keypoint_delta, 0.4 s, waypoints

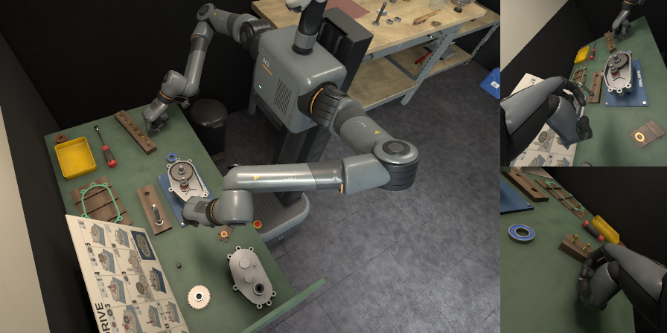R -286 968 830, -2 100 -3, -80 -3 -60, 0, tips 17 35 107, 24 53 109, 6 44 72, -13 41 63. L -57 792 359, 0 100 0, 91 0 -41, 9, tips 17 -28 107, 26 -64 109, 6 -44 75, -13 -41 66. Base. Camera 1807, 8 82 57, 99 -10 0

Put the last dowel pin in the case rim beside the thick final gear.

R504456443503499503496499498t500501499i500499499m500500500r500500500 L500500500496500502504500498t500500500i500500500m500500499r500500500 B500500500
